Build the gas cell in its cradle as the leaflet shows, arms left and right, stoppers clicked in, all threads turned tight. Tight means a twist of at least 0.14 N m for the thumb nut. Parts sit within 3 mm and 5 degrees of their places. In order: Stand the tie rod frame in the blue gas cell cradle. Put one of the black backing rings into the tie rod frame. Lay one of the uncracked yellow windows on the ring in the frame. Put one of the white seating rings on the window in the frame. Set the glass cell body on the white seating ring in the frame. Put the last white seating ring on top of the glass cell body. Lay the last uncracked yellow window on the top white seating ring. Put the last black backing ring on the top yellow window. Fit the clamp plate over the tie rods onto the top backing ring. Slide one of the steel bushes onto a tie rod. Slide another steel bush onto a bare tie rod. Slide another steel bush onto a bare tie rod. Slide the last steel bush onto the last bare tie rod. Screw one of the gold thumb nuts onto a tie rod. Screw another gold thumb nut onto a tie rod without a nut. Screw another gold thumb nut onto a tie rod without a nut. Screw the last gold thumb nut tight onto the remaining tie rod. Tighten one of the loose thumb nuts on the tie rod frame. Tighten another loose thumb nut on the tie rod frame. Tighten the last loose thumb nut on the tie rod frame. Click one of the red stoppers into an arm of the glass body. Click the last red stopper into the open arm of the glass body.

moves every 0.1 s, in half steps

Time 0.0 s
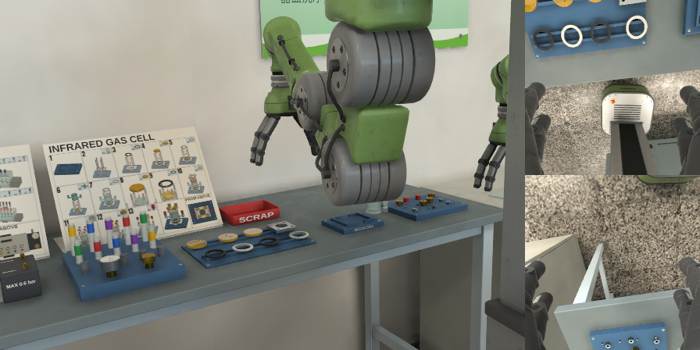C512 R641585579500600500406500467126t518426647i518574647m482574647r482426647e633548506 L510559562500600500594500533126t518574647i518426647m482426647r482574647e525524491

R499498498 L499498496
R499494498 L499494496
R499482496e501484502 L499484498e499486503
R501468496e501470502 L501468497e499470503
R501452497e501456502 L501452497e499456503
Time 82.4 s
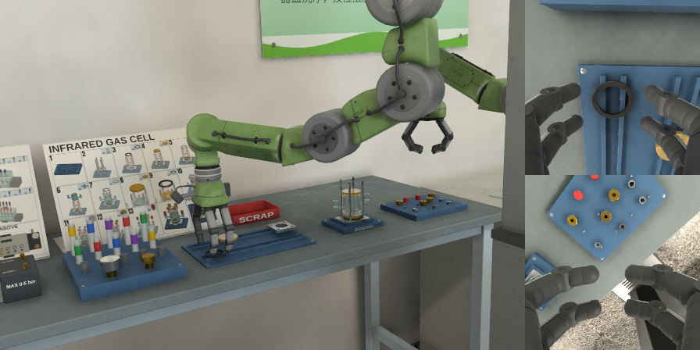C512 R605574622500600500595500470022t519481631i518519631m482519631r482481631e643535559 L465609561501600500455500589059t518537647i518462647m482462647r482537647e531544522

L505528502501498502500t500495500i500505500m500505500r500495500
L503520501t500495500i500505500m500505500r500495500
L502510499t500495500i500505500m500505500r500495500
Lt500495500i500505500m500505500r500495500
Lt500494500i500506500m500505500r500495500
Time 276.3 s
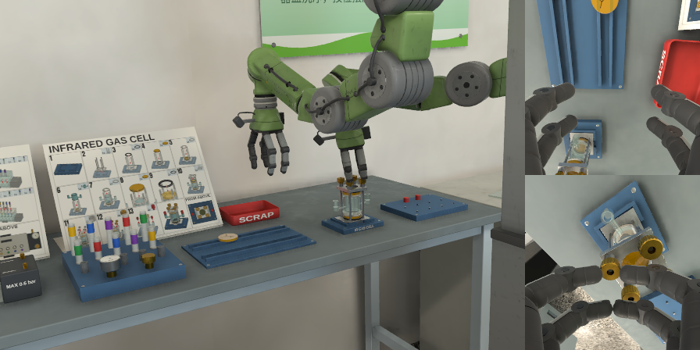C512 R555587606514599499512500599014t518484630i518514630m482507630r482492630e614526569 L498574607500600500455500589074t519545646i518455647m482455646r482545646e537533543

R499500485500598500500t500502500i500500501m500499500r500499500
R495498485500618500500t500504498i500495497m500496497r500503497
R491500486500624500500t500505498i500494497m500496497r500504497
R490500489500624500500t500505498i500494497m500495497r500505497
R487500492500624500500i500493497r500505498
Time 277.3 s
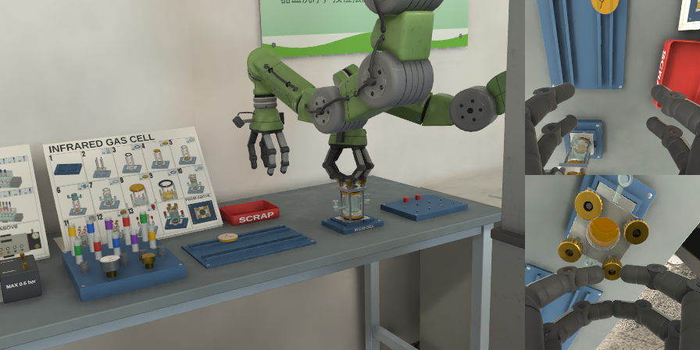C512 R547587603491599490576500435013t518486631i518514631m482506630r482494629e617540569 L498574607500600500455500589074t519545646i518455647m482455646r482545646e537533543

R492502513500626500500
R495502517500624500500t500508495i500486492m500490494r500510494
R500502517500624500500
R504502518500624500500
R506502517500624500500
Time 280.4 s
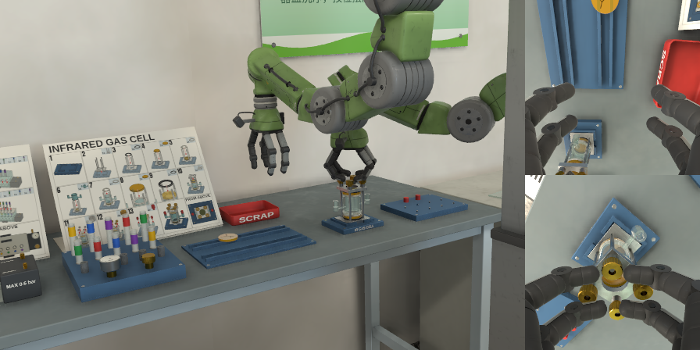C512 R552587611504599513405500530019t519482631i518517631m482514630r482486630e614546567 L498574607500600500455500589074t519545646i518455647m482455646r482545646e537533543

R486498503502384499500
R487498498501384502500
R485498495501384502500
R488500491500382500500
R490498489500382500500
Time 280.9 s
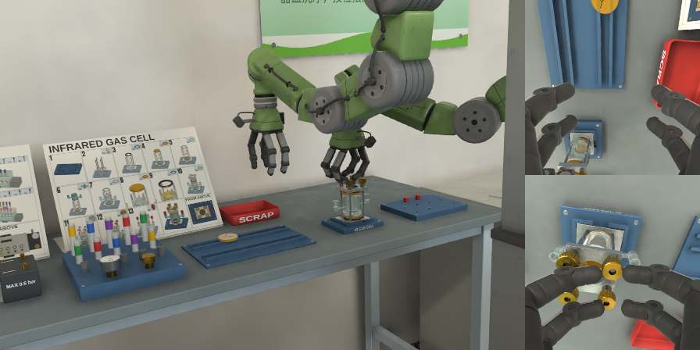C512 R547587610491599510426500432017t519484631i518517631m482516630r482484631e618546567 L498574607500600500455500589074t519545646i518455647m482455646r482545646e537533543

R493498486500384500500
R495498485500384500500
R498500484500382500500
R502498482501382502500
R506498481501382502500
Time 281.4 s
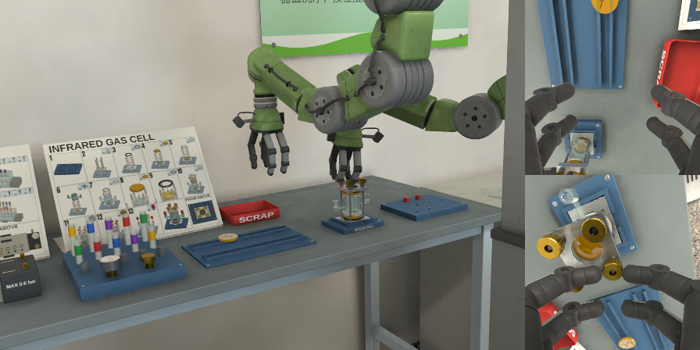C512 R546587605486599497522500402017t519484631i518517631m482516630r482484631e618544568 L498574607500600500455500589074t519545646i518455647m482455646r482545646e537533543

R509498484500384500500
R512500485499384498500
R512500487500382500500
R516498490500382500500
R519498493500382500500
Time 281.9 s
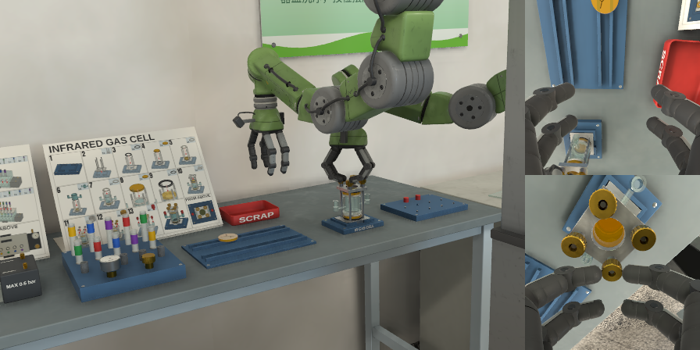C512 R549587602496599487595500470017t519484631i518517631m482516630r482484631e616538569 L498574607500600500455500589074t519545646i518455647m482455646r482545646e537533543

R520498495500382500500
R519498500500382500500
R518498502500382500500
R517498507500384500500
R516500509500382500500
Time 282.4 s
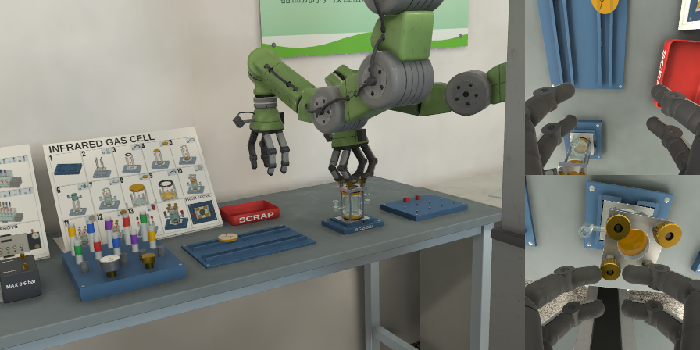C512 R554587603509599490574500567017t519484631i518517631m482516630r482484631e614531570 L498574607500600500455500589074t519545646i518455647m482455646r482545646e537533543

R512498511500382500500
R509498514500382500500
R505498515500392500500
R505500509500430500500
R503500501500472500500
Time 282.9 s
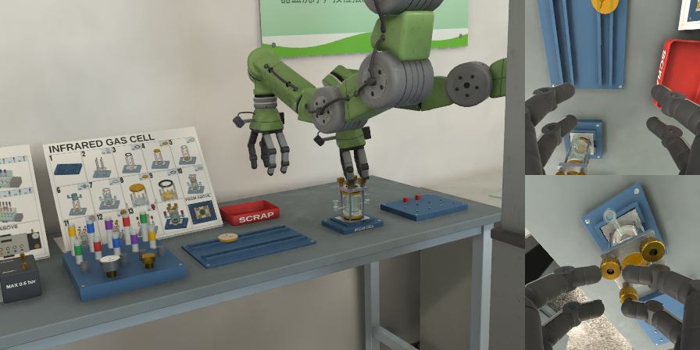C512 R555587607514599500499500600017t519484631i518517631m482516630r482484631e614526569 L498574607500600500455500589074t519545646i518455647m482455646r482545646e537533543

hold
hold
Rt500504500i500497500m500498501r500503500
R504498499500502500500t500506500i500495500m500496501r500505500
R504498499500504500500t500501500i500495500m500495500r500505500
R502500499500506500500i500498500m500495500r500505500
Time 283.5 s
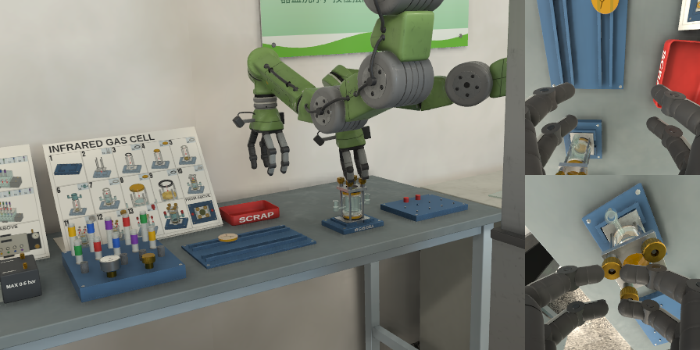C512 R555587606514599500500500600013t519485632i518514631m482512631r482488631e614526569 L498574607500600500455500589074t519545646i518455647m482455646r482545646e537533543

R502500499500510500500i500500499m500495500r500505500
R503500497500520500500i500500499m500495500r500505500
R501500491500554500500m500495500r500505500
R500500487500590500500t500504498i500494497m500495497r500505497
R497500486500608500500
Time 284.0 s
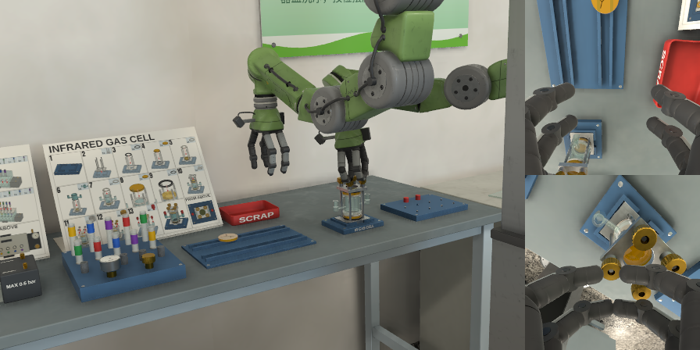C512 R554587604513599493545500589013t519485631i518514630m482506631r482494631e613527569 L498574607500600500455500589074t519545646i518455647m482455646r482545646e537533543

R493500487500610500500t500506498i500492497m500495496r500505496
R490500489500612500500m500495497r500505497
R488500491500612500500t500507497i500491496m500494497r500506497
R487502494500612500500t500507496i500489495m500493496r500507496
R487502498500612500500r500508496
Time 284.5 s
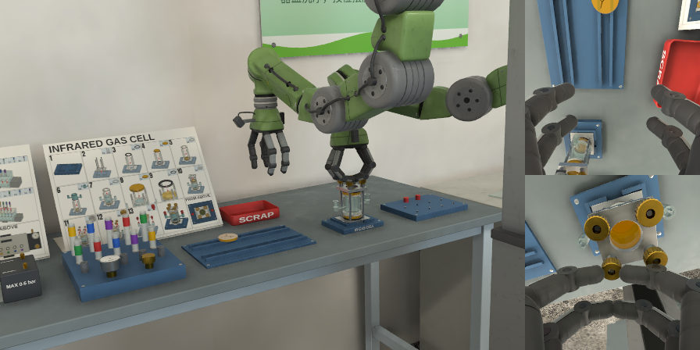C512 R551587602501599486599500510012t518486631i518514631m482506630r482494630e615534570 L499574607500600500455500589074t519545646i518455647m482455646r482545646e537533543

R487502500500610500500t500508496i500488494m500492495r500508495
R487502505500612500500t500508495i500487493m500491494r500509494
R488502508500612500500
R491502510500612500500t500509494i500485492m500489493r500510493
R491502512500610500500
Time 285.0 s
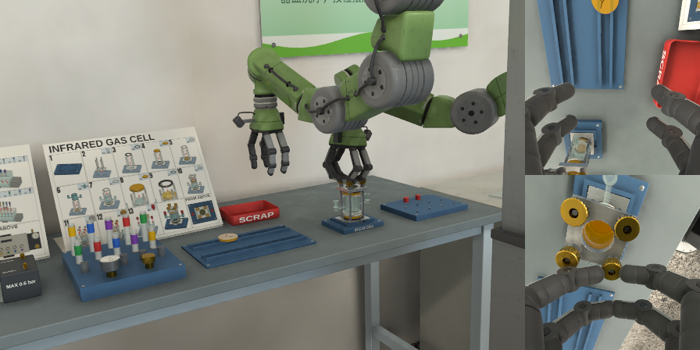C512 R547587603489599491563500422012t518486631i518514631m482506629r482494630e617541569 L498574607500600500455500589074t519545646i518455647m482455646r482545646e537533543

R495502515500610500500t500510494i500484491m500488493r500512493
R497502516500612500500t500511494i500483491m500487492r500513492
R502502516500612500500t500511493i500482489m500487491r500513491
R503502516502612499500
R508502516502612499500t500512492i500480488m500485490r500515490
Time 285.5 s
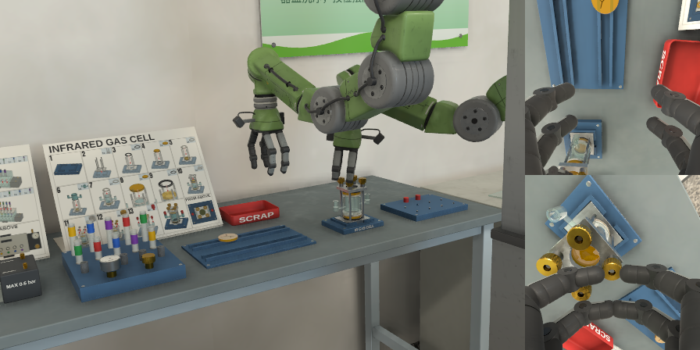C512 R546587608487599504469500405012t518486631i518514631m482506630r482494630e618545567 L498574607500600500455500589074t519545646i518455647m482455646r482545646e537533543

R510502516501612502500
R513502512501612502500t500513492i500479487m500484489r500516489
R515502512500612500500t501514491i500478486m500483488r500517488
R516502509502604499500
R513502506502568499500t501515490i500477485m500482487r500518487
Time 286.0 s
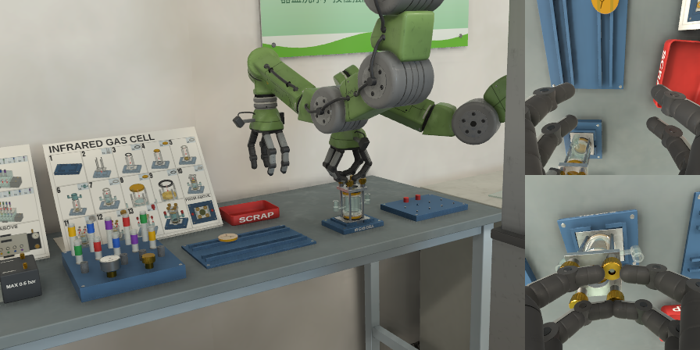C512 R549587611495599513405500469012t519486631i518514631m482506630r482494630e617547567 L498574607500600500455500589074t519545646i518455647m482455646r482545646e537533543

R507502502i500476484m500481486r500519486
hold
Rt499516489i500475483m500481486r500519486
R504502501500508500500i500474482m500480485r500520485
R511502500500550500500
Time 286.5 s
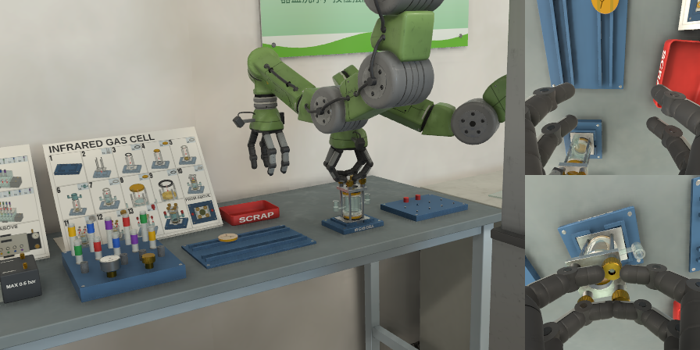C512 R549587611497599513402500479012t518486631i518514631m482505629r482495629e616547567 L498574607500600500455500589074t519545646i518455647m482455646r482545646e537533543

R515502501500586500500t500518488i500473481m500479484r500521484
R513502502500570500500t501518487i500472480m500478483r500522483
hold
Rt500519486i500471478m500477481r500523481
R504500499502502499500
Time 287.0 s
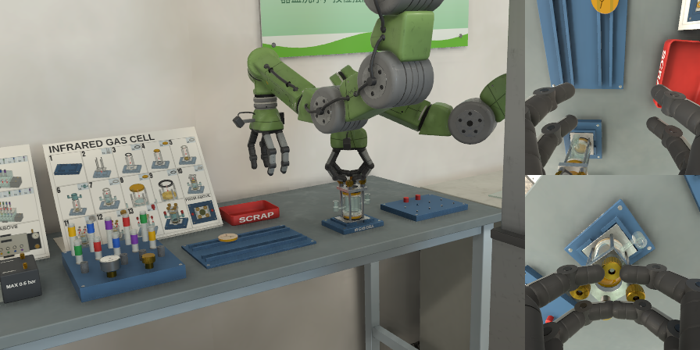C512 R551587611502599513402500518012t519486631i518514631m482505629r482495629e615546567 L498574607500600500455500589074t519545646i518455647m482455646r482545646e537533543

hold
hold
R510502499500548500500
R514502497500588500500
R512502498500572500500
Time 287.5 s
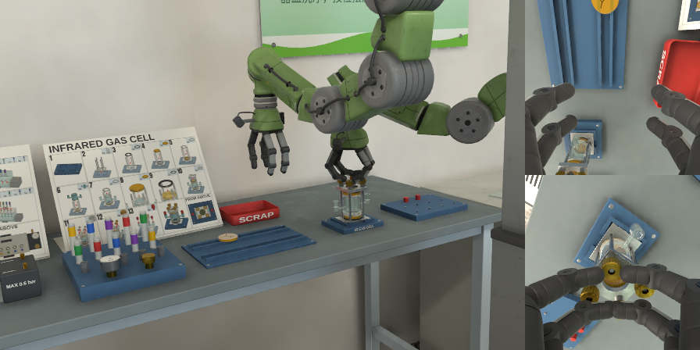C512 R553587610507599512416500554013t517486631i518514631m482505629r482495629e614546568 L498574607500600500455500589074t519545646i518455647m482455646r482545646e537533543

R508502497500532500500
R504502499
hold
R504502499502508499500
R509502495502548499500
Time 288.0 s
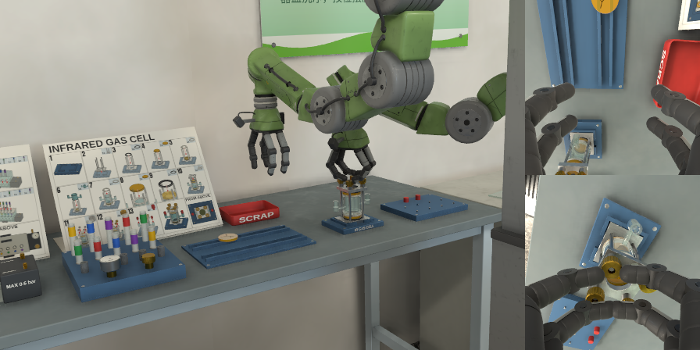C512 R553587610508599511422500563012t517486631i518514631m482505629r482495629e614546568 L499574607500600500455500589074t519545646i518455647m482455646r482545646e537533543

R511502490500586500500
R507502491499570498500
R504502494499532498500
hold
hold
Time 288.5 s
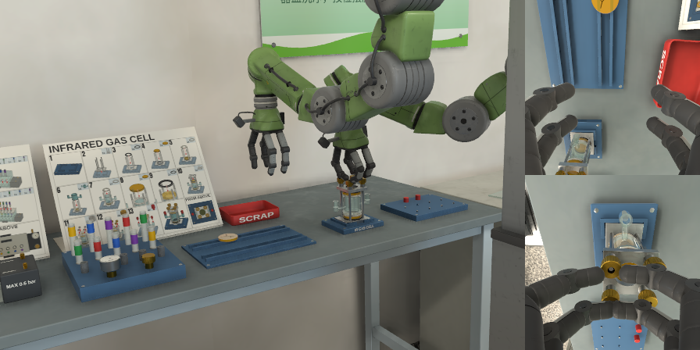C512 R554587609512599506452500588012t517486632i518514631m482505629r482495629e612545569 L499574607500600500455500589074t519545646i518455647m482455646r482545646e537533543

R504502492500550500500
R505502485500592500500
R504502488502574499500t502520485i499471478r500524480
R502502495502532499500i499471478
Rt501521484i499471478
